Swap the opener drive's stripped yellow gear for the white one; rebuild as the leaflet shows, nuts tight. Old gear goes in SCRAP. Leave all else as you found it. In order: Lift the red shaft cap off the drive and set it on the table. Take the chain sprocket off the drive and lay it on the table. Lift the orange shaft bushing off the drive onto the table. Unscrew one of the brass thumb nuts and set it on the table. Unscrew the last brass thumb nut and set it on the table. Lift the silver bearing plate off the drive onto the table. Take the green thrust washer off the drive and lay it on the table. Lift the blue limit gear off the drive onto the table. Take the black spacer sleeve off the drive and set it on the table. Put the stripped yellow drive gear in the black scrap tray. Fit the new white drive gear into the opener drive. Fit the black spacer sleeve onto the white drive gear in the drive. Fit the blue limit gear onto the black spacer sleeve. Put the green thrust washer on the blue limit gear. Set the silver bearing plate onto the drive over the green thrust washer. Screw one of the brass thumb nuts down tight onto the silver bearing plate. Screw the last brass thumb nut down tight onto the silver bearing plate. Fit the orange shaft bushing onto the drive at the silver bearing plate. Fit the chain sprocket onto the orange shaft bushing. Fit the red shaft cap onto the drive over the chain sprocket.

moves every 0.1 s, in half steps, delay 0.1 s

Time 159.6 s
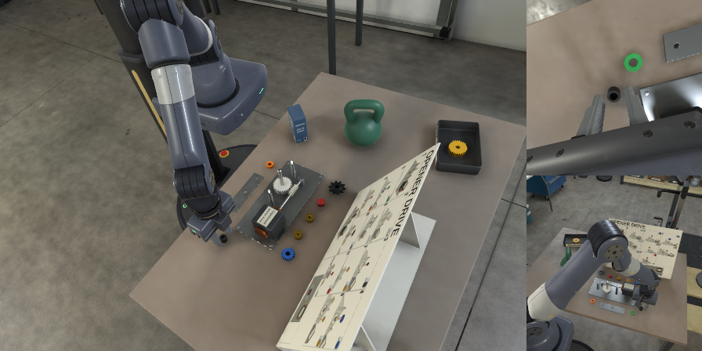C550 R438696371500600500559500581031e434569422

R500502502
hold
R500498500500500500469
hold
hold
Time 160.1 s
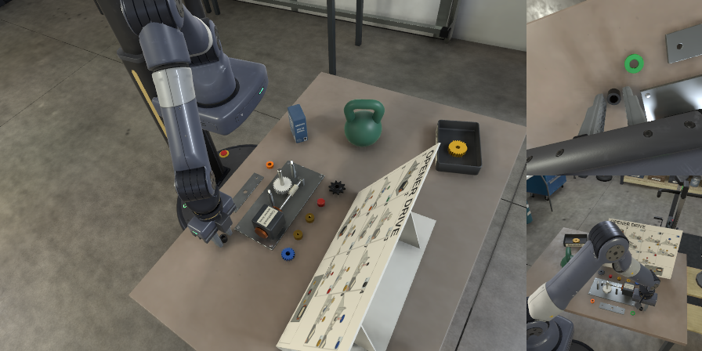C550 R438696371500600500559500581023e434570421

R500500502
hold
hold
R500478502
R503452504
R516426514
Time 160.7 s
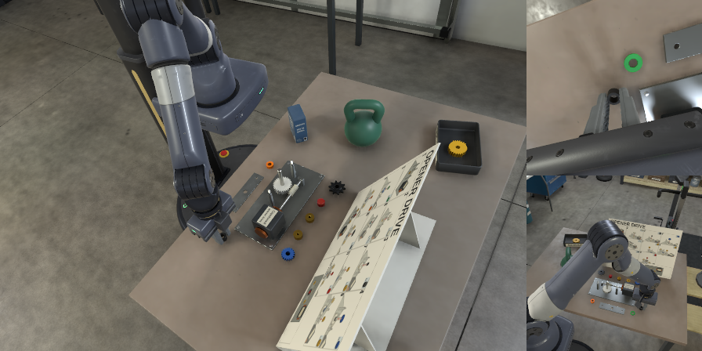C550 R438693371500600500559500581018e434569422

R531416526
R545420542
R560434554
R570452559
R577466564
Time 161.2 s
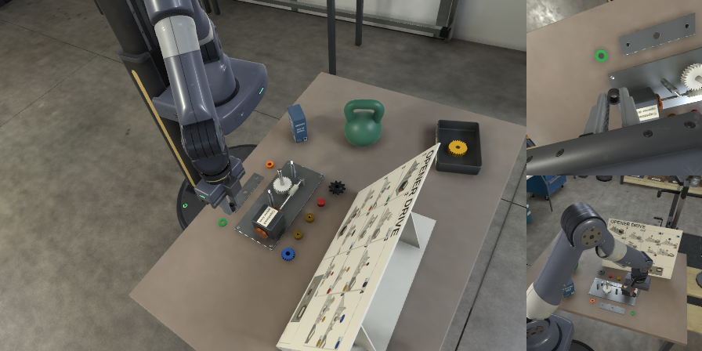C550 R450674381500600499559501581018e438556437

R579478566
R580484568
R578492568
R575498563
R555510547
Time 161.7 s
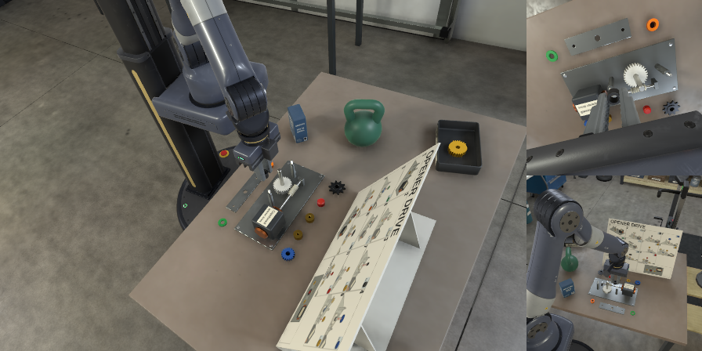C550 R471669399499600500559501581018e446550451

R533518528
R515514512
hold
hold
hold
hold
